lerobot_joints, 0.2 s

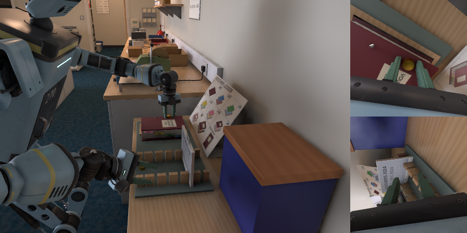R joints 33 79 -46 130 -11 -29 -24, 455 -299 115, 81 32 -49, -36 -38 -85, 40. L joints 89 35 -70 79 -112 89 146, 577 245 72, 0 0 -100, 96 28 0, 34. Torso joints 409. Base. Camera 445 -911 591, 13 90 -41, 99 -14 1
{"right_j1.pos": 33.3, "right_j2.pos": 78.9, "right_j3.pos": -45.9, "right_j4.pos": 130.4, "right_j5.pos": -11.3, "right_j6.pos": -29.0, "right_j7.pos": -23.8, "right_grip.pos": 36, "left_j1.pos": 89.3, "left_j2.pos": 35.2, "left_j3.pos": -70.5, "left_j4.pos": 78.6, "left_j5.pos": -112.0, "left_j6.pos": 88.6, "left_j7.pos": 146.0, "left_grip.pos": 31, "t1.pos": 409.1, "forward.pos": 0.0, "left.pos": 0.0, "turn_left.pos": 0.0}

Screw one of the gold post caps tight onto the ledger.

{"right_j1.pos": 33.3, "right_j2.pos": 78.9, "right_j3.pos": -45.9, "right_j4.pos": 130.4, "right_j5.pos": -11.3, "right_j6.pos": -29.0, "right_j7.pos": -23.9, "right_grip.pos": 36, "left_j1.pos": 89.4, "left_j2.pos": 35.2, "left_j3.pos": -70.7, "left_j4.pos": 78.6, "left_j5.pos": -111.9, "left_j6.pos": 88.6, "left_j7.pos": 143.6, "left_grip.pos": 0, "t1.pos": 409.1, "forward.pos": 0.0, "left.pos": 0.0, "turn_left.pos": 0.0}
